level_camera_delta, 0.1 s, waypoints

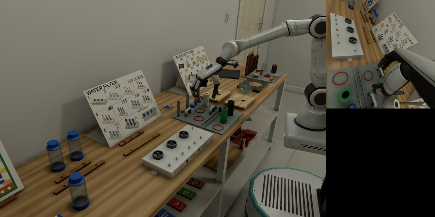R 238 588 1354, 1 100 1, -99 1 -13, 70, tips 21 21 176, 34 112 178, 9 112 178, -14 57 94, -31 56 85. Base. Camera 1517, 0 44 90, 100 0 0

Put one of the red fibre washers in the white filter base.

R470550490500485501501t500499500i500500500m500500500r500501500l500500500 B500500500
